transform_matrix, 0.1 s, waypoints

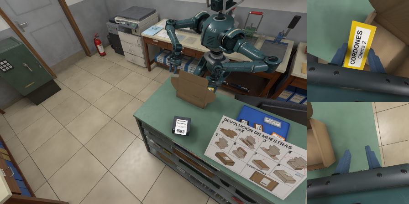R 490 81 991, 30 17 -94, 52 -86 1, 36. L 327 410 965, 12 13 -98, 77 -64 1, 49. Base. Camera 936 984 1786, -16 -62 -76, -93 36 -10
right matrix: 0.802 0.517 0.299 0.490 0.487 -0.856 0.173 0.081 0.346 0.007 -0.938 0.991; gripper: 0.036
left matrix: 0.632 0.765 0.123 0.327 0.755 -0.643 0.129 0.410 0.178 0.011 -0.984 0.965; gripper: 0.049
base: 0.000 0.000 0.000

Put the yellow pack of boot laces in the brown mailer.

right matrix: 0.802 0.517 0.299 0.490 0.487 -0.856 0.174 0.081 0.346 0.006 -0.938 0.990
left matrix: 0.742 0.655 0.141 0.353 0.647 -0.755 0.104 0.370 0.175 0.014 -0.985 0.965; gripper: 0.047
base: 0.000 0.000 -0.001
